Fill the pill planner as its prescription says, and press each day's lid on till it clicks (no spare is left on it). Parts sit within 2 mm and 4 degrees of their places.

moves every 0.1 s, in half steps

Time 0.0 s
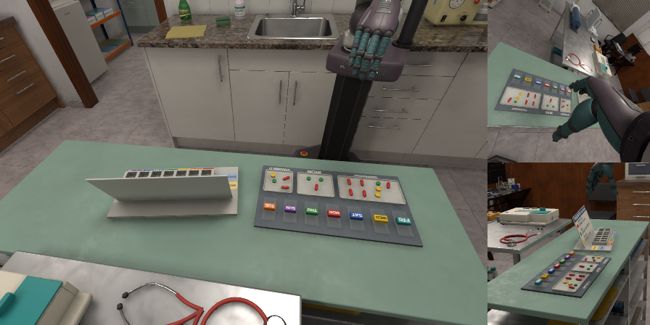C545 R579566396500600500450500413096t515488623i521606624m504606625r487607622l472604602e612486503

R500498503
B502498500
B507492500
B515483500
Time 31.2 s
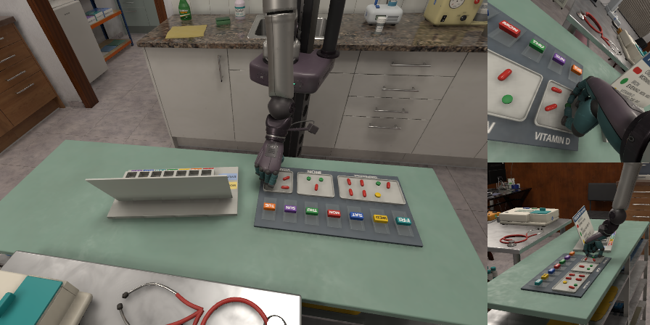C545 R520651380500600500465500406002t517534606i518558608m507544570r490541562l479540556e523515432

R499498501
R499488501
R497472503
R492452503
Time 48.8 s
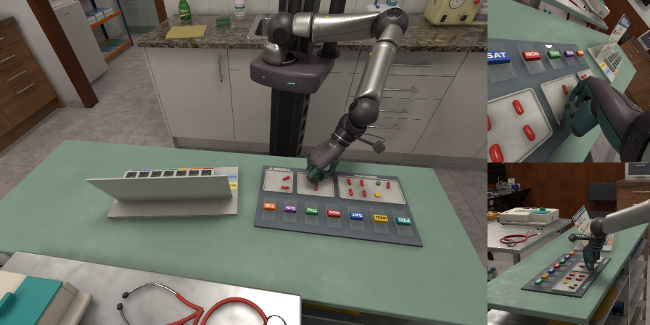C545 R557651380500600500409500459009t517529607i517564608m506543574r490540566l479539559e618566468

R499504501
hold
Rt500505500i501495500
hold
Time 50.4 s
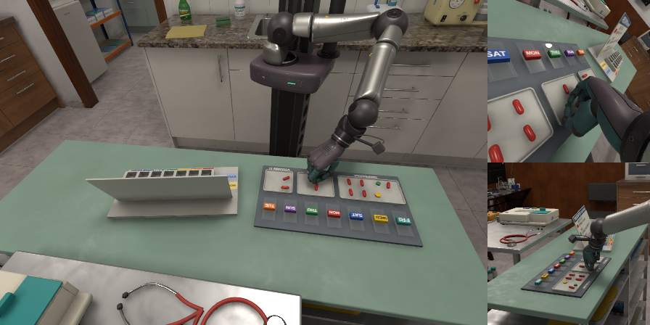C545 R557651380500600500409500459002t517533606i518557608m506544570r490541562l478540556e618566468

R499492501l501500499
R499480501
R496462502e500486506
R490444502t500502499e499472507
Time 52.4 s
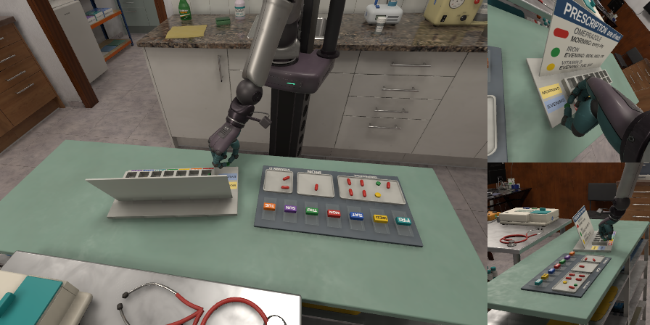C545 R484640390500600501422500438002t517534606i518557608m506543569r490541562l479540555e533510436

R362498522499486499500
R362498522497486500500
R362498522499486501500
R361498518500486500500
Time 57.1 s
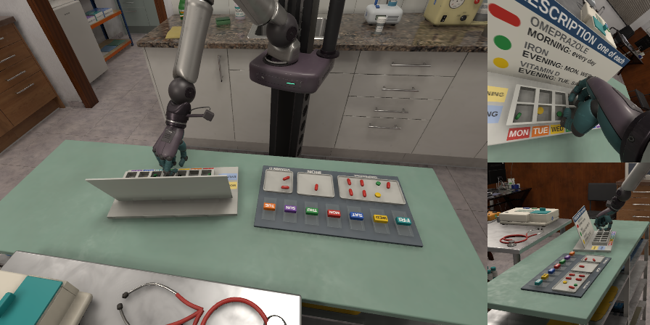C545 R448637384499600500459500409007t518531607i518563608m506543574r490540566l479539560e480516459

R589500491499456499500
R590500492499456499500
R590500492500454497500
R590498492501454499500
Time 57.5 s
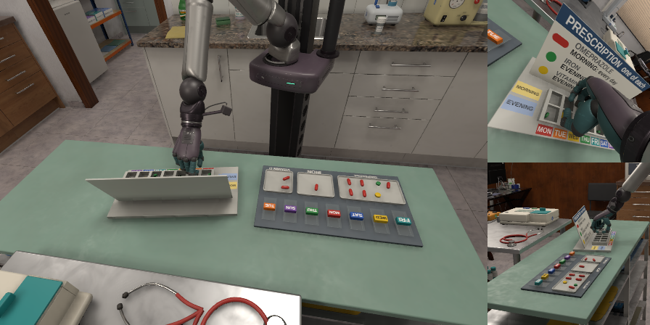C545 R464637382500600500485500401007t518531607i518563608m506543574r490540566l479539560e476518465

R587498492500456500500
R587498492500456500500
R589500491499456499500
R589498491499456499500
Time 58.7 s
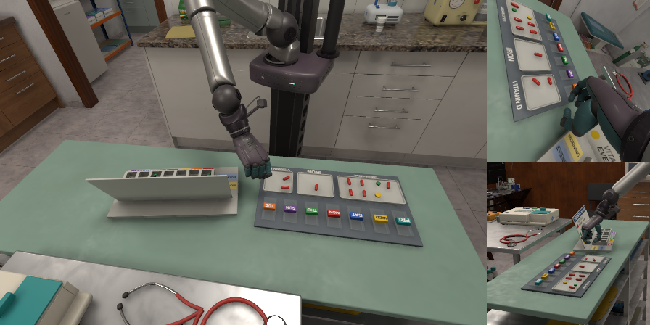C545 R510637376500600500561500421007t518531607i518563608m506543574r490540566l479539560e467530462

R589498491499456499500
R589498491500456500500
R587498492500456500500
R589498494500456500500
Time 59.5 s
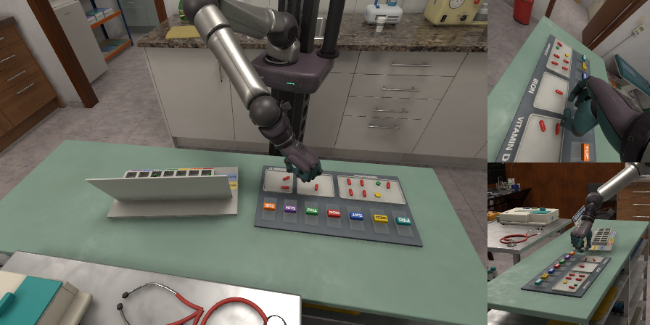C545 R542637372500600500592501461007t518531607i518563608m506543574r490540566l479539560e472540445

R583508494
R561516495500494500500
R538518496500498500500
hold
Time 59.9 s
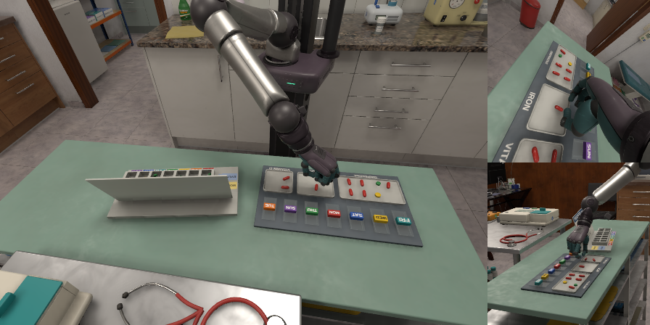C545 R552640371500600500594500465007t518531607i518563608m506543574r490540566l479539560e479542437

hold
hold
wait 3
R497498503
hold
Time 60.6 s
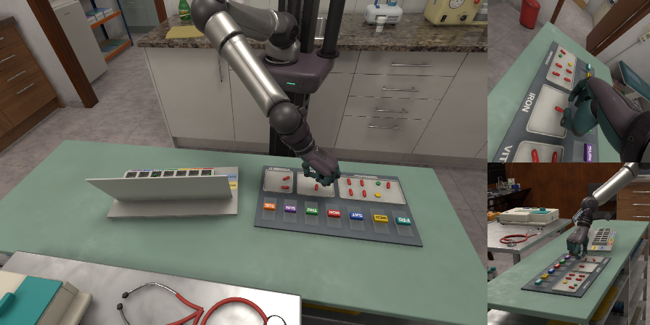C545 R553640371500600500594500465007t518531607i518563608m506543574r490540566l479539560e479543437

hold
hold
R500510503
R500524503
R499536501
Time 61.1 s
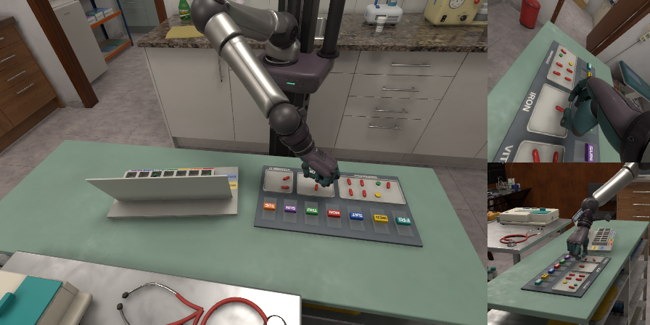C545 R553641371500600500594500465007t518531607i518563608m506543574r490540566l479539560e479544436

R500540500
R499538501
R501534501
R499526501
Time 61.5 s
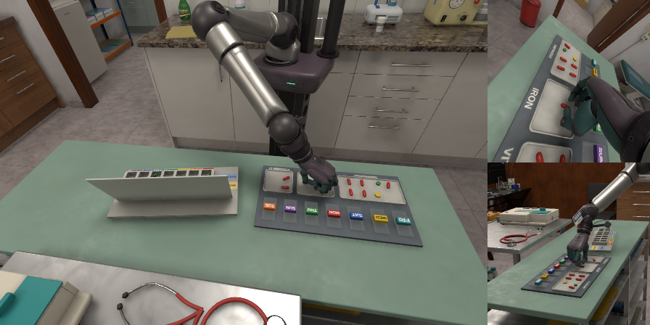C545 R552649371500600500594500465007t518531607i518563608m506543574r490540566l479539560e479548434

R500520503
hold
hold
hold
Rt500505500i500495500
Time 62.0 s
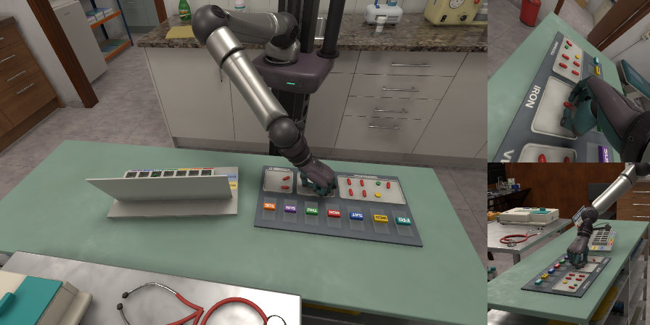C545 R553651371500600500594500465007t518531607i518562608m506543574r490540566l479539560e479550433

hold
hold
R499500501i501495501
Rt500497500i500499500
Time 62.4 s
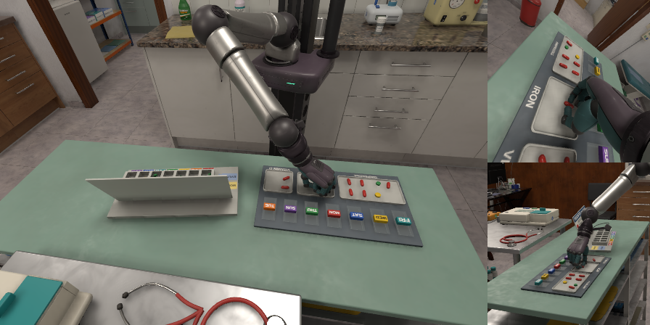C545 R553651371500600500594500465000t518536607i518558608m506543574r490540566l479539560e479550433

Rt500499499i500498499m500500498r500500498l500500498
Rt500500498m500500497r500500497
Rt500503498i500497499m500500497l500500497
Rt500502499m500500497r500500497
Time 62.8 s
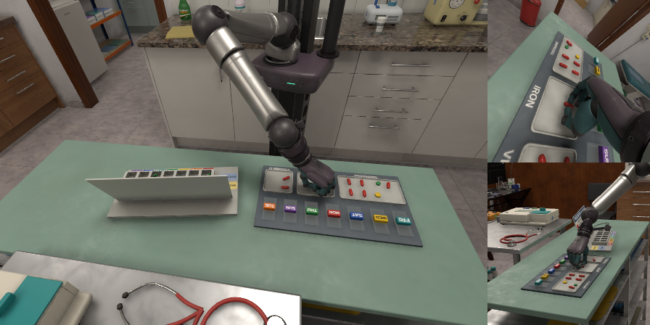C545 R553652371500600500594500465001t518534606i519556607m506544572r490540564l478539558e479550433

Rm500500497r500500497l501500498
Rt500502500m500500497l501501498
Rr500501498l500501498
R500492503t500503499m500500498
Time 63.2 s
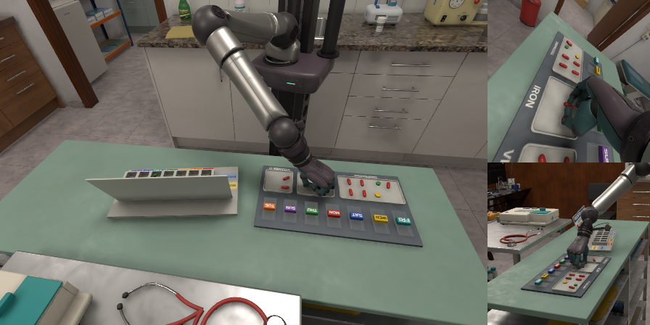C545 R553652371500600500594500465000t518535606i519556607m507544568r490541561l479540555e479550433

R500480503l500500499
R497460503
R490440505
R467438510500504500500
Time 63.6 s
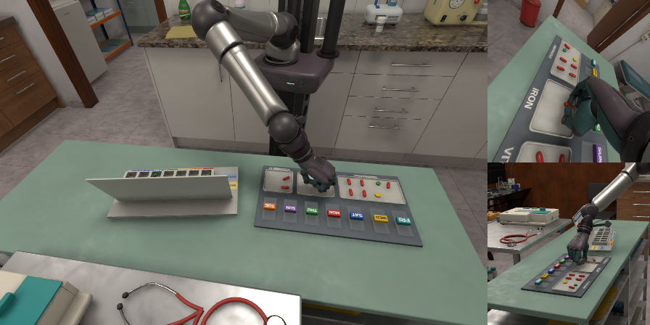C545 R552646371500600500594500465000t517535606i519556607m507544567r490541560l479540554e478546435

R430450518500510500500
R397470526500518500500
R374486530500526500500
R369494533500534500500
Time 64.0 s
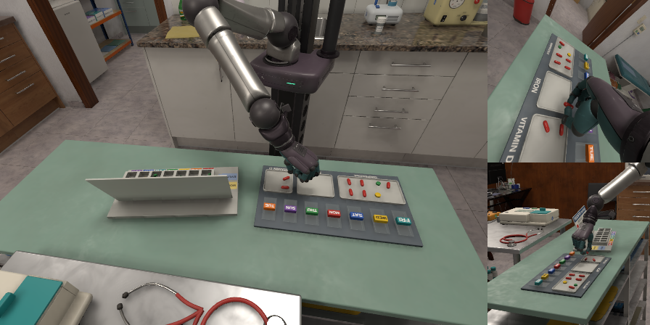C545 R537640374500600500590500457000t517535606i519556607m507544567r490541560l479540554e471541446

R366498533500538500500
R366500533500542500500
R364500529500542500500
R364500520500542500500
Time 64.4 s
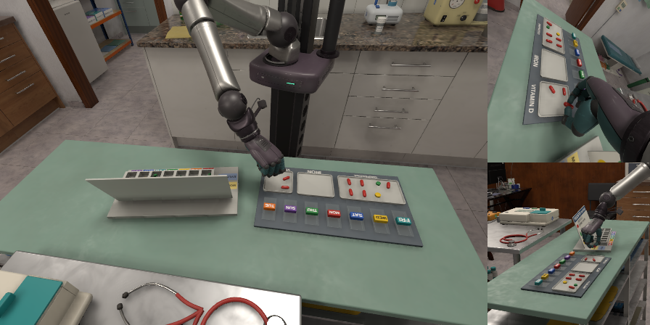C545 R514640380500600500577500436000t517535606i519556607m507544567r490541560l479540554e463537462

R363498515500542500500
R364500505500542500500
R364498493500542500500
R365500483500542500500
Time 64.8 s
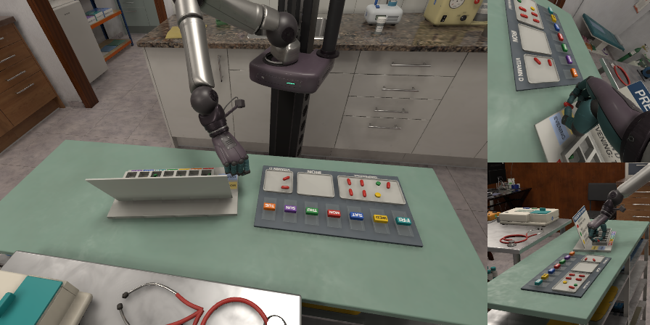C545 R490640381501600500559500419000t517535606i519556607m507544567r490541560l479540554e459537472

R364498481500542503500
R365500483500542503500
R365498489500542503500
R365498492500542500500
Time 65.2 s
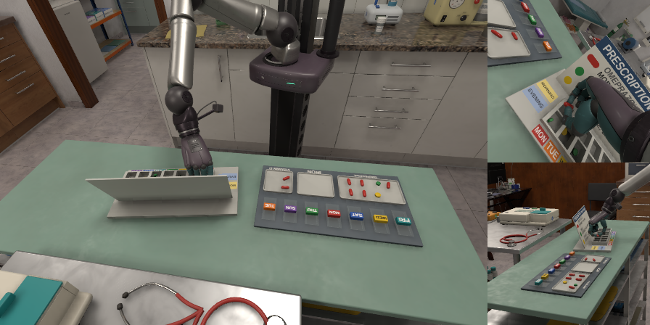C545 R466640378500600500537500407000t517535606i519556607m507544567r490541560l479540554e458538475

R364498493500542500500
R364498496499542501500
R364498499499542501500e491520498
R365498500499542501500e493522493
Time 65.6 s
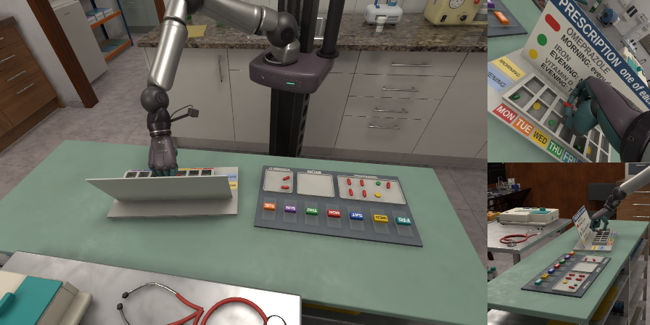C545 R442640377500600500512500401000t517535606i519556607m507544567r490541560l479540554e457540476

R365498500500542500500e494526486
R365498500500538500500
R370498499501532501500
R384504501500524503500
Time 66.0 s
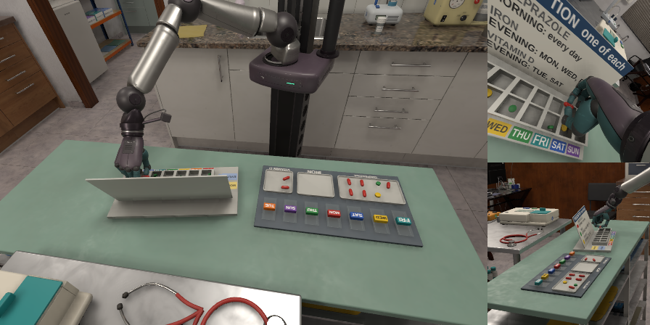C545 R418640377501600500489500401000t517535606i519556607m507544567r490541560l479540554e456546473

R404514500
R434526502499508501500
R463532502
R487528502
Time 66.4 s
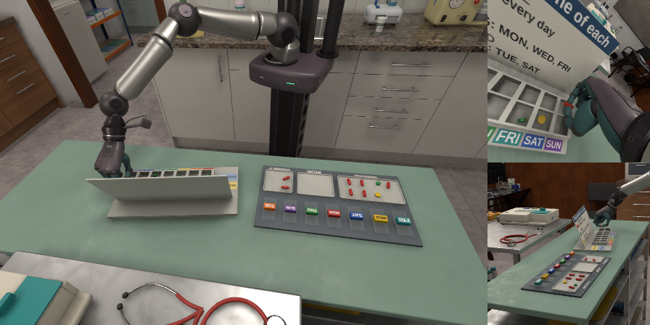C545 R405644377501600500482500402000t517535606i519556607m507544567r490541560l479540554e454555470

hold
hold
R501500501
hold
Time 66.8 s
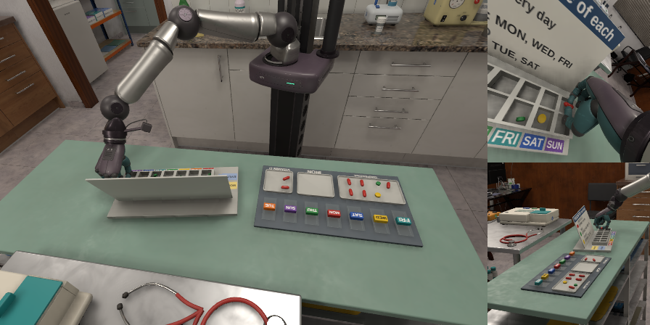C545 R404646377500600500482500402000t517535606i519556607m507544567r490541560l479540554e454557469

hold
hold
Rt501502500i500497499
R503496500
R506496500
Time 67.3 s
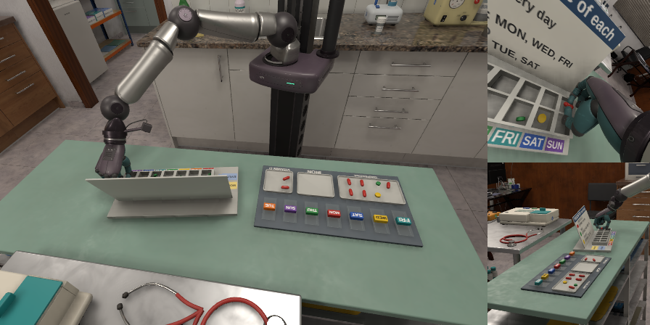C545 R404646377500600500482500402000t518535607i519555608m507544567r490541560l479540554e454557469

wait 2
R501498501
hold
Ri500498499
Rt500501500i500499500
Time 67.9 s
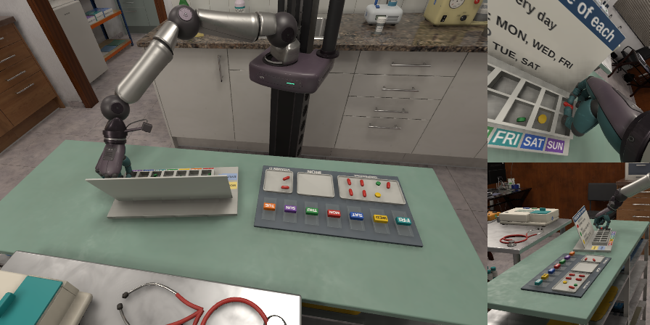C545 R405646377500600500482500402000t518535607i519555608m507544567r490541560l479540554e454556469

Rt500499500i500501500
Rt500496501i500503500
Rt500495501i499505500
Rt500496500
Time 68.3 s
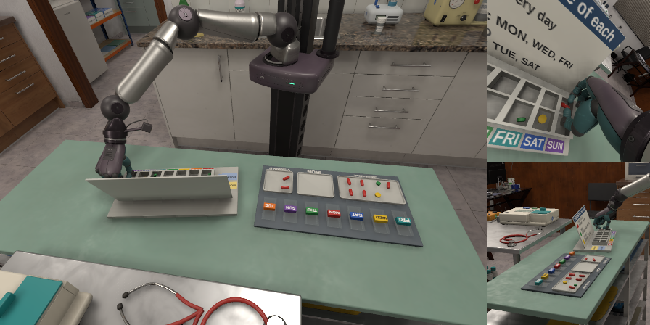C545 R405646377500600500482500402005t518531608i519558608m507544567r490541560l479540554e454556469

Rt500500499i499504500m500500503r500500502l500500502
Rm500500505
Ri500502500m500500506l500500503
Rm500499503r500500502
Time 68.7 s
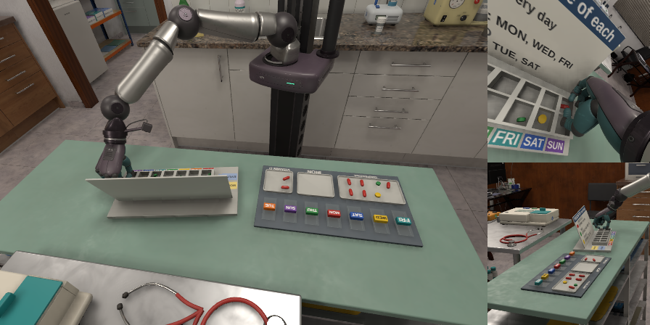C545 R405646377500600500482500402007t518531607i518562608m507543572r490541562l478540557e454556469

Rm500500502l500500502
Rm500500502r500500502
Rr500500502
Rl500499501
R501496501r500499501
R501482501r500499501
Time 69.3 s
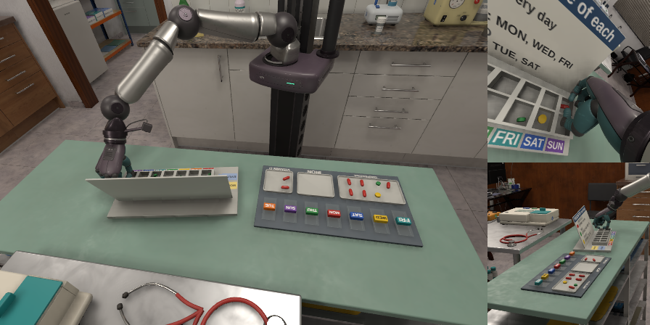C545 R405646377500600500482500402007t518531607i518563608m507543574r490541565l478539559e454556469

R504466501l501500501
R523454502500498500500
R545452503500496500500
R577464504500492500500
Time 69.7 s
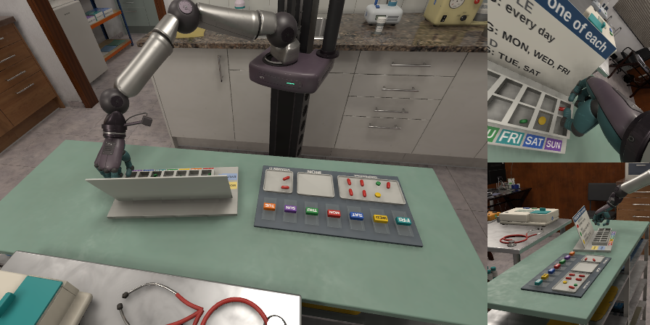C545 R406640377500600500482500402007t518531607i518563608m507543574r490540566l479539560e455550471

R602478506500490500500
R621492506500486500500
R629496506499482499500
R631498507499480499500
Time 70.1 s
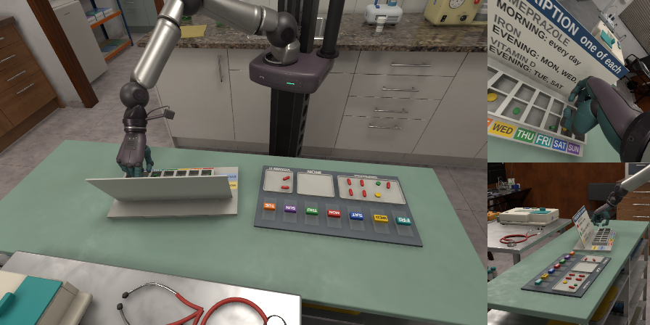C545 R426637378500600500490500400007t518531607i518563608m507543574r490540566l479539560e458539474

R631498507499478499500
R631498507497478500500
R631498507497478500500
R631500507499478499500
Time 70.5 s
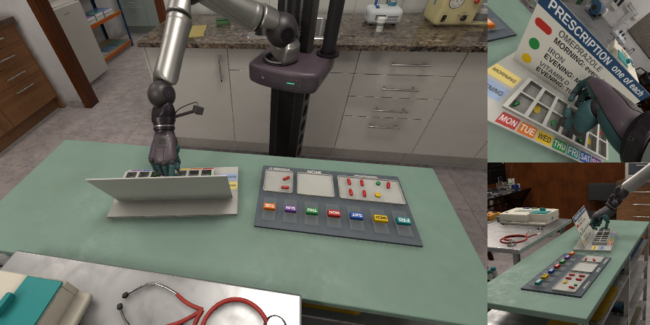C545 R449637379500600498503498400007t518531607i518563608m507543574r490540566l479539560e461532476

R629500506499480499500
R629500506499480499500
R629498506499480499500
R631498507499478499500
